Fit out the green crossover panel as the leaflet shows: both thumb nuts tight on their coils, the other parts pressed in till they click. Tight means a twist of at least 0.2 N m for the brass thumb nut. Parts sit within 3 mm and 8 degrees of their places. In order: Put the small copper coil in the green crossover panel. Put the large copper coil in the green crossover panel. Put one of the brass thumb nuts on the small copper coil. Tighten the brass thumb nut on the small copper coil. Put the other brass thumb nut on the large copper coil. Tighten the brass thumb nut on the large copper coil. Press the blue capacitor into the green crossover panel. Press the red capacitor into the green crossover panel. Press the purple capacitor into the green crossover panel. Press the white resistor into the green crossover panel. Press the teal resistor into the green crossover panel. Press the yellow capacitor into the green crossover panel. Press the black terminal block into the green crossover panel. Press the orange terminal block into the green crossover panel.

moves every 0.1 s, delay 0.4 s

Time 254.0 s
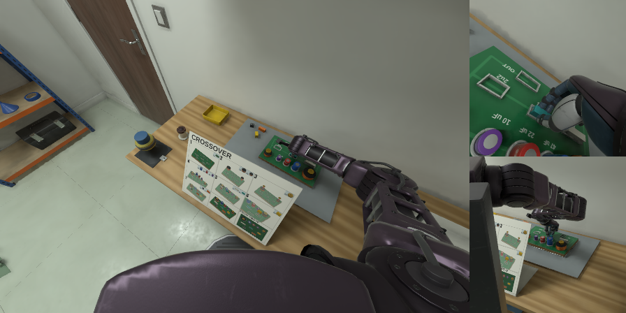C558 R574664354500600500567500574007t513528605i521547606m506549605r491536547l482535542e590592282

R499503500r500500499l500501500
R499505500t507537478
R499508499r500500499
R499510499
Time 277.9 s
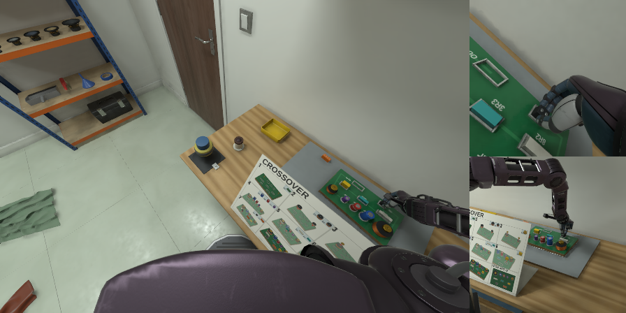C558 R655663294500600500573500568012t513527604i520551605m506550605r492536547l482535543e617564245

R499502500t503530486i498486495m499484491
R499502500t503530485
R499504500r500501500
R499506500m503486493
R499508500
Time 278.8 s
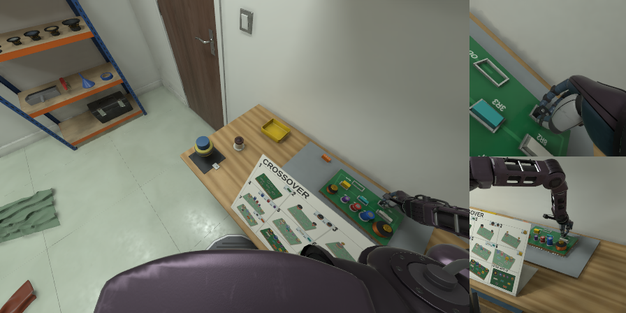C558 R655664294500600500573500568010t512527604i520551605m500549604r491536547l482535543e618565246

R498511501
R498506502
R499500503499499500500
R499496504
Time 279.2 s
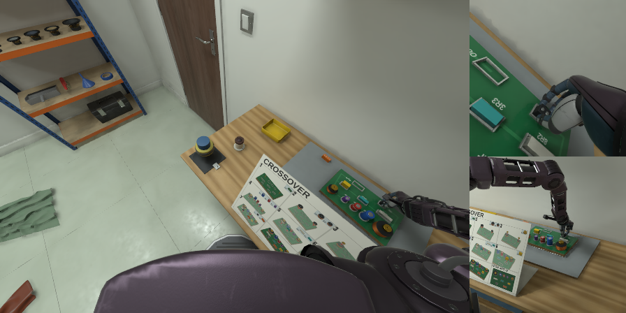C557 R656664294500600501573499568009t514528603i521551605m500548604r491536547l482535543e618566247

R499493503
R499493503
hold
hold
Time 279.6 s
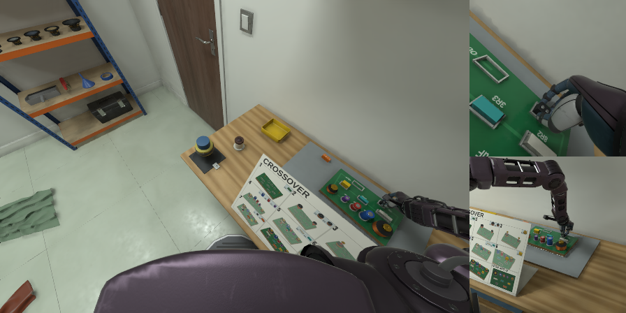C558 R655664293500600500573500568006t515530603i521553605m501544603r491536547l482535543e618565246

hold
Rt501521491i497487496m503494497
Rt500507498i499495499m501498499
Rt500499500i500501500m499501500
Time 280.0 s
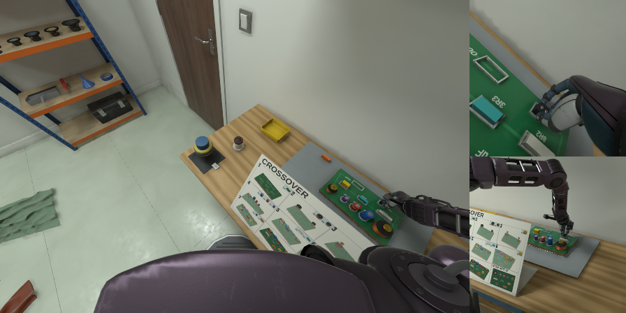C558 R654663293500600499573501568006t515530603i521554605m501543603r491536547l482535543e617564245

Rt499497500i500503500m498502500
Rt499495499i500505499m498505499
R498497502t498490500i500509499m500514500r500499503l500500502
Ri499505500m502516501l500499503
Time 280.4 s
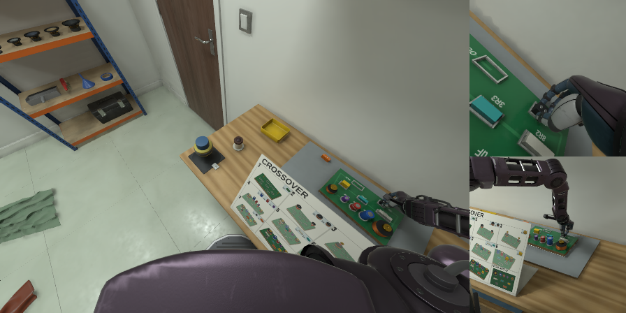C558 R654663293500600499573500568008t516529604i522555606m502544604r491536547l482535543e617564245

Rt498494501i499501500m505517501r500498506l501498505
R499498502i499498500m504508501r500500504l500499503
R497490504i499498500m503500501l500500503
R494481509t499500500r500500502l500500502
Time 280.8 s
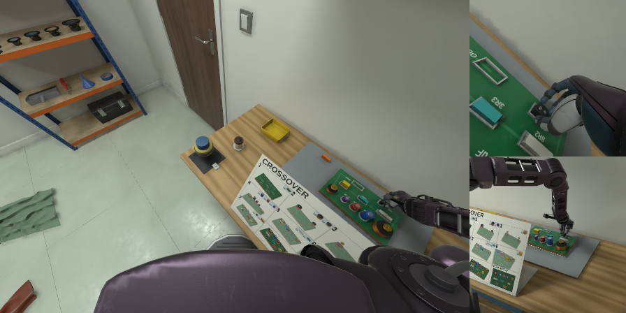C558 R654662294500600500573500568026t514521604i521562605m500556604r491535549l481534544e617564245

R486477520500501500500
R477478532500502500500m500498500
R470482542500503500500r500500501l501500501
R467486548500504500500
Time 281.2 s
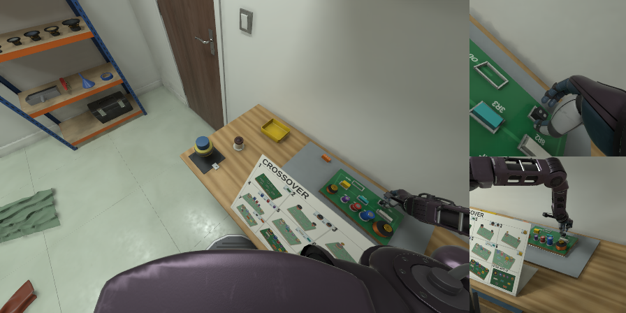C558 R654659295500600500573500568030t513518604i520560605m505562605r491535553l482533548e618562244

R467491551500504500500r500499501
R466494551500504500500
R467496550500503500500
R466498551500503500500e485510543
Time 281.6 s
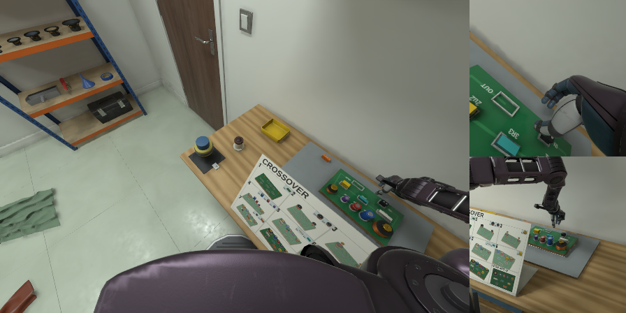C558 R644652309500600500575500566029t513518604i520560605m505560605r491535554l482533550e617561247

R466501550500503500500e482511545
R466503550500504500500e477512547
R469506546
R472509540501503500500
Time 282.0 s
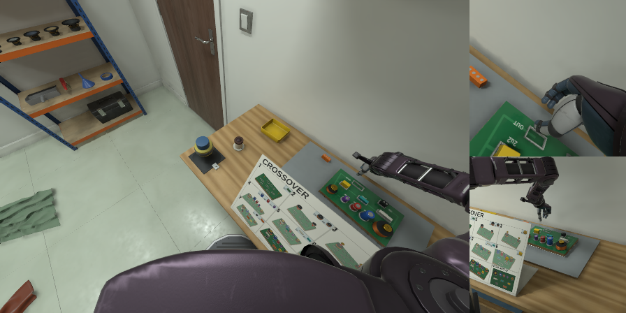C558 R632651329500600500578500562029t513518604i520560605m505560605r492534555l482533550e613565261

R480512528
R487512517500502499500
R494508508500501499500
hold
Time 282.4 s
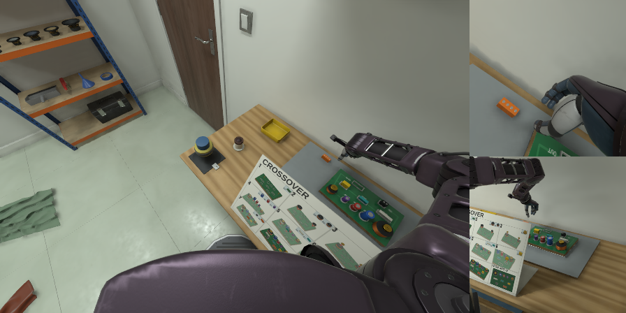C558 R620653346500600500581501559029t513518604i520560605m505560605r492534555l482533550e605570277

hold
hold
hold
hold
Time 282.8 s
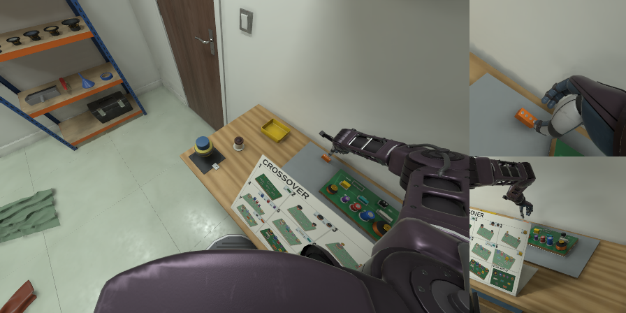C558 R617657351500600500582500557029t513518604i520560605m505560605r492534555l482533550e600574282

hold
R499498498
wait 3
R498507501
R497516502500499500500
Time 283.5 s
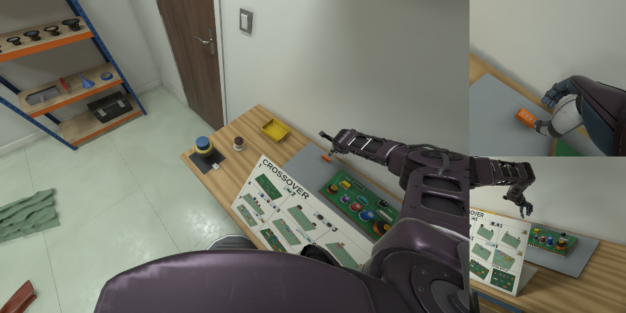C558 R617657351500600500582500557029t513518604i520560605m505560605r492534555l482533550e600573282

R497523502
R498524501
R498520500
R498514500
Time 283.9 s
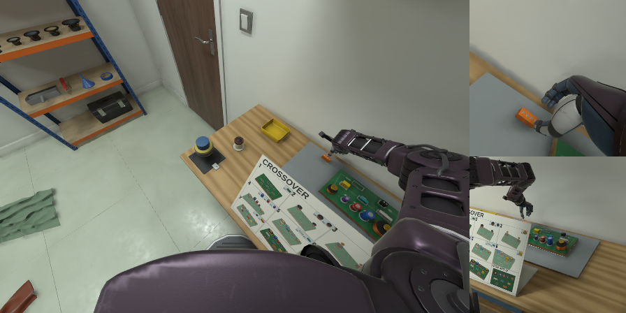C558 R617659352500600500582500558029t513518604i520560605m505560605r492534555l482533550e598575283

R499507499
hold
R499500499
hold
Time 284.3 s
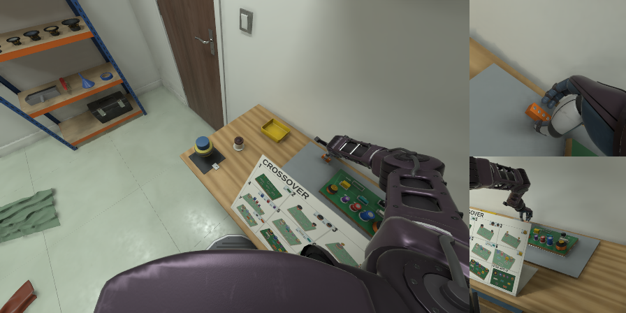C558 R616668352500600500581500558029t513518604i520560605m505560605r492534555l482533550e594581285

hold
Rt500504500i500495500m500495500
hold
Rt500504500i500495500m500495500
Rt500504500i500495500m500495500
Ri500495500m500495500
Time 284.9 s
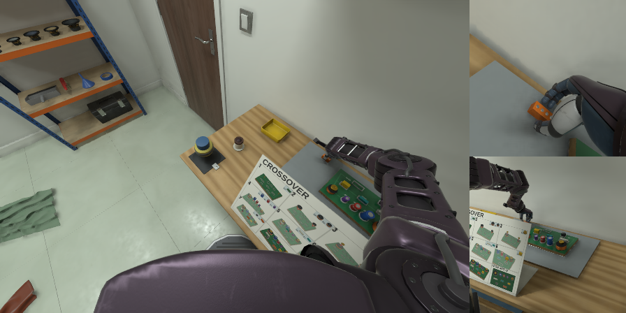C558 R616668352500600500581500558028t513519604i520559605m505559605r492534555l482533550e593582285

Rt500503500i500495500m500495500
Rt500503500i500495500m500495500
Rt500499500i500494500m500495500
Rt500503499i500498499m500499499
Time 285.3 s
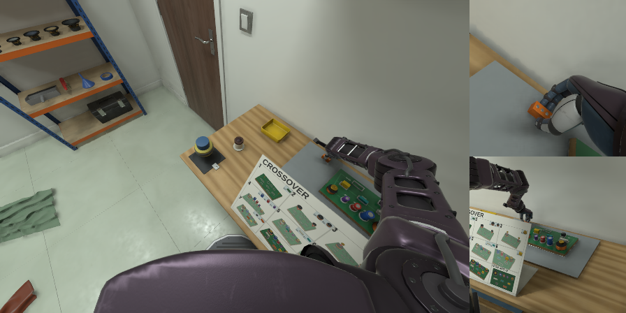C558 R616668352500600500581500558016t513524604i520553605m505553605r492534555l482533550e593582285

Rt501508498i499497498m500498498r500500499l500500499
Rt501515496i499497498m500497497r500500497l500500498
Rm500496498
R500494498t501512497i499494498m500495498l501500498
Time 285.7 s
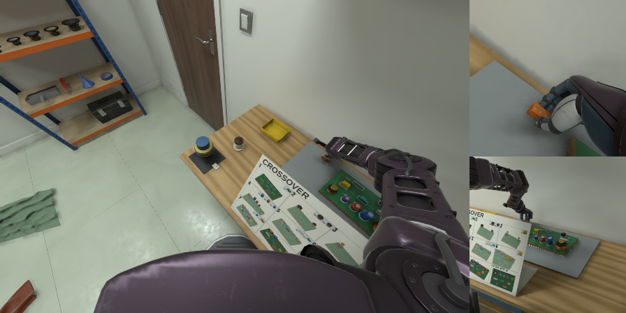C558 R616668352500600500581500558014t513522605i520548606m505549606r492534555l482533550e593582285

R501485495m500494498r500500498l501500498
R506476487500499500500r500500498e523477486
R513471475r500500498l500500498
R520474463500498500500
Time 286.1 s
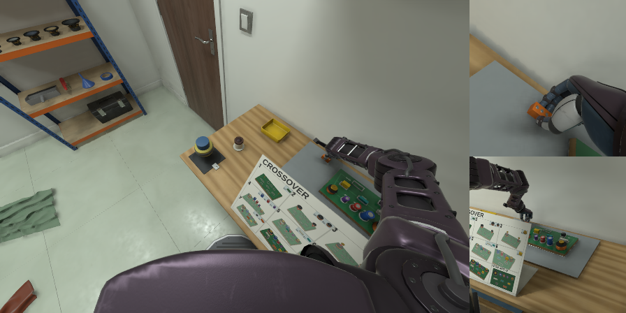C558 R616668352500600500581500558012t513526604i520550605m505550605r492534553l482533548e593582285

R525479454500498500500r500500498l500500498
R527487450500497500500
R528493449
R527499451500498501500r500501498l500501499
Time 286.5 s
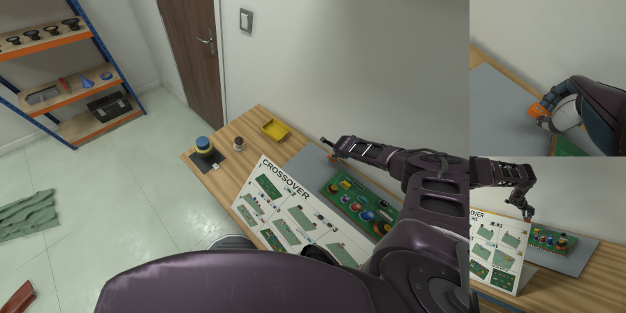C558 R621659344500600500581500559012t513526604i520550605m506550605r492533550l482533546e604572276

R525503454500498501500
R519507463500498500500
R513510474
R507509486499499500500
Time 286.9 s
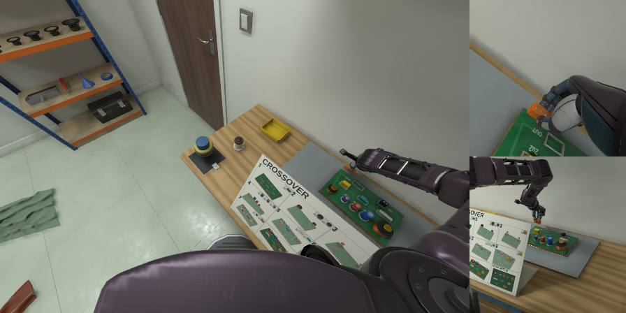C558 R632655325500600500579500562012t513526604i520550605m506550605r492534549l482533544e614567260

hold
R500502499
hold
hold
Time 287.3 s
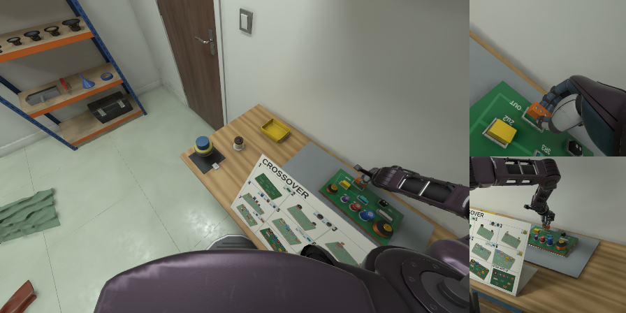C558 R638659314500600500577500563012t513526604i520550605m506550605r492534548l482534544e616565253

hold
hold
hold
R498499501
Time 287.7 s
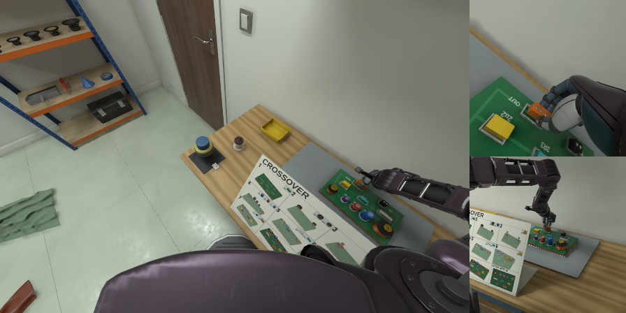C558 R638659314500600500577500563012t513526604i520550605m506550605r492534548l482534544e615566253

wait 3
R500501500501502500500
R500503500501504500500
R500505499
R500507499
R499507500
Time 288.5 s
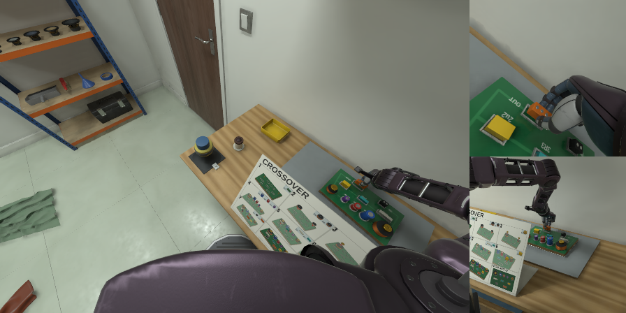C558 R638659314500600500577500563012t513526604i520550605m506550605r492534548l482534544e615566254

R499506500t502512496r500501499l500501499
R499503500
hold
hold
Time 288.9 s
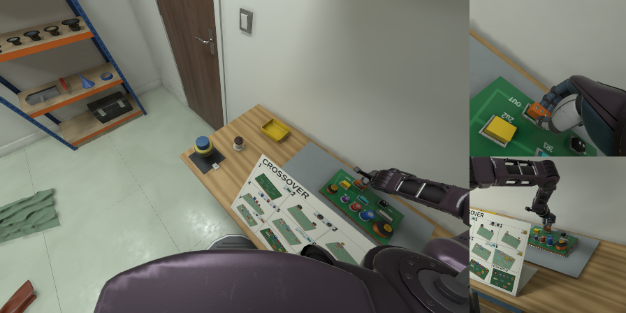C558 R638662314500600500580500561012t513526604i520550605m506550605r492534548l482534544e615568255

Rt502514496i498493498m499492497r499501500
R499501500t503524490i497488495m499488494r499501501l500500501
Rt504530486i497485494m499485492
R499502499
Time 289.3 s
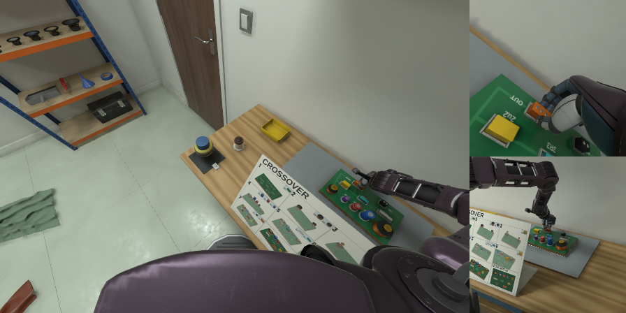C558 R638663314500600500579500561011t513526604i520550605m505550605r491536547l482535543e615568255

R499503499t504530486i498484494m498485492r500500499
R498505500m496485492l500500499e498502507
R498508500499500500500
R498510500
R498512500
R498512500
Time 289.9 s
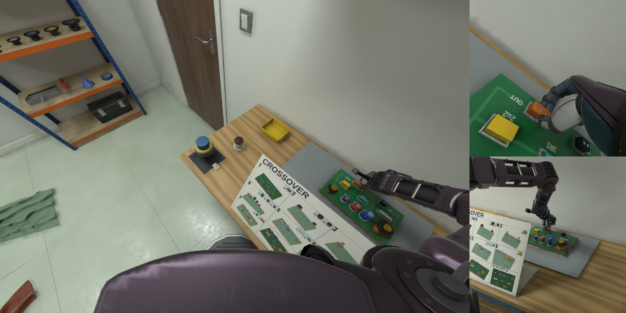C558 R639663315500600501580500560010t514526604i521549605m508549605r491536547l481535543e615568256

R498512500
hold
R498507500
R498502500
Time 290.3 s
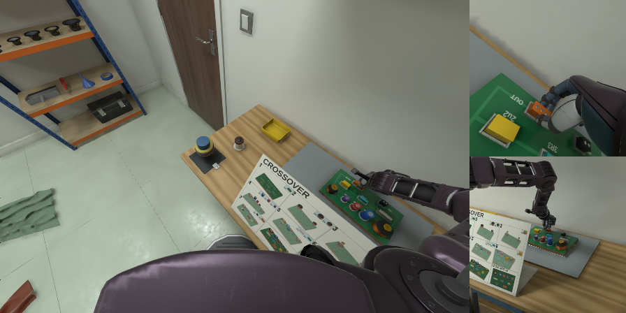C557 R640664315500600501580499560010t514526604i522548605m508549604r491536547l481535543e615569258

R498498500
R498495500
R498495500
hold
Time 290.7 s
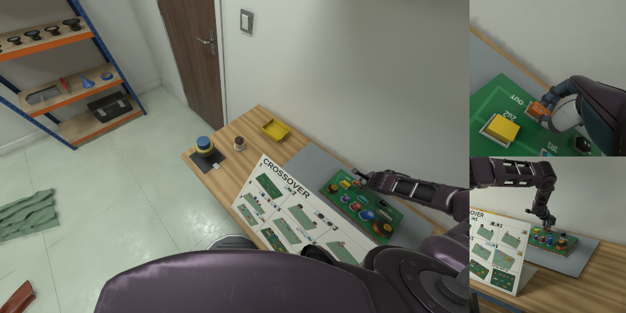C558 R639664315500600500580500560010t514526604i522548605m508549604r491536547l481535543e615568258

hold
Rt502524490i496488495m497489494
Rt500508498i498496499m499496499
Rt500499500i500501500m500501500
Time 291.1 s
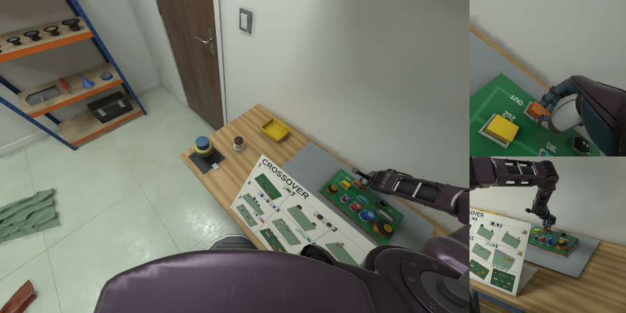C558 R638663314500600500580500560010t514526604i522549606m508549605r491536547l481535543e614568256

Rt500497500i501503500m501503500
Rt501495499i501505499m501505499
Rt500490500i501513499m500511499r500500503l501499503
Rt499494500i499511499m499509500r500499503
Ri498507500m498506500r500498506l501498505
R499498499i498501500r500500504l500499502
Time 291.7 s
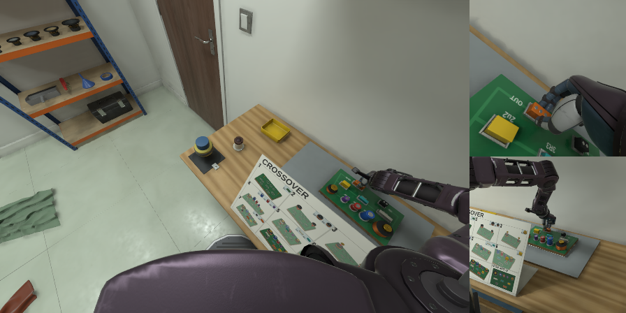C558 R638662315500600500580500561015t514524604i522551606m508552605r491536547l481535543e614567256

R499489499t499501500r500500503
R499477499m499500500r500500503l500500501
R499464495500498500500r500500502
R499456489500494500500
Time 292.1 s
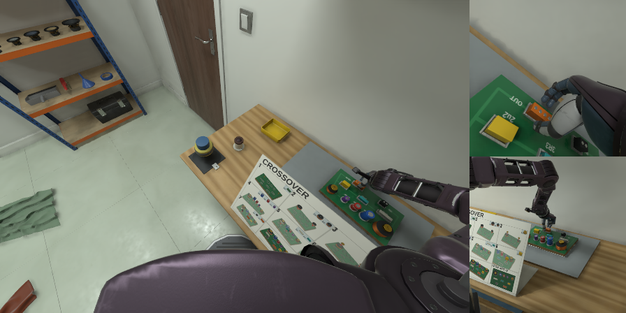C558 R638662314500600500580500561032t513517604i521562605m507561605r491534551l482533546e615567256

R500453478500489500500r500500501l501500501
R500456468500484500500l501500501
R500460463500481500500l500500501
R500464464500481500500l500500501
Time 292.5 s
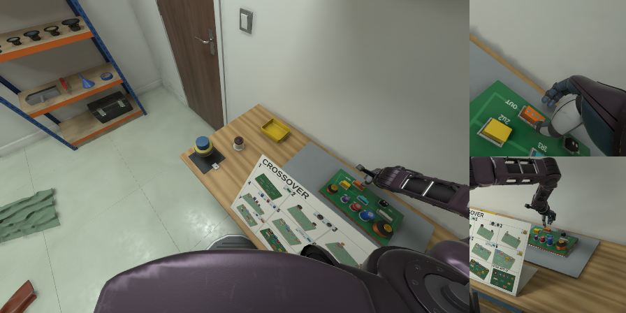C558 R638653313500600500579500562031t512518604i520561605m505561605r491534554l482533548e617561247

R500468471500485500500l500500501
R500473480500490500500
R499483490500494501500e496490483
hold
